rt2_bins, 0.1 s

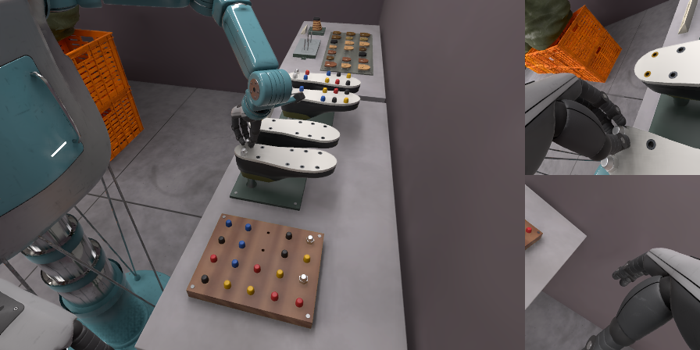R 407 -197 240, 0 0 -100, 100 0 0, 96, tips 15 -12 123, 21 106 124, 4 106 125. L 368 360 122, 0 0 -100, 87 -50 0, 8, tips 16 -34 124, 24 -59 125, 5 -56 125. Base. Camera 627 -218 586, -26 68 -68, 94 34 -1

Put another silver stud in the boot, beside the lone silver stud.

0 128 128 128 128 128 128 0 128 128 128 128 128 128 128 128 128 128 128 128 128 128 128 255 127 135 130 129 124 129 128 125 129 128 128 128
